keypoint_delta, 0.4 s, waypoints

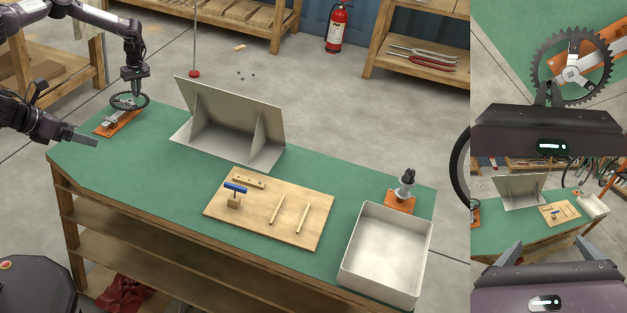R -330 732 1002, 66 59 45, 67 -20 -71, 110. L -336 1083 1807, 0 100 0, -85 0 -52, 9. Base. Camera 1992, 4 61 79, 100 -7 0

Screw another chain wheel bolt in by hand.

R500500500 L500501500487500492512500509 B500500500
